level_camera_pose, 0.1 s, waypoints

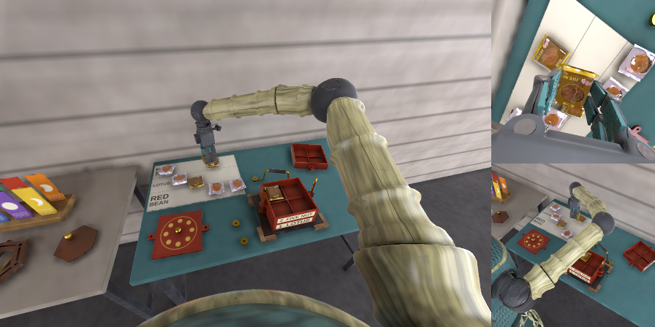R -176 568 703, 0 100 1, 48 1 -88, 52. Base. Head -10 41. Camera 694, 0 66 75, 100 0 0
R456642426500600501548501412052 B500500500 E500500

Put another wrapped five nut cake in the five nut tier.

R472637418500600500566500425050 B500500499 E501500
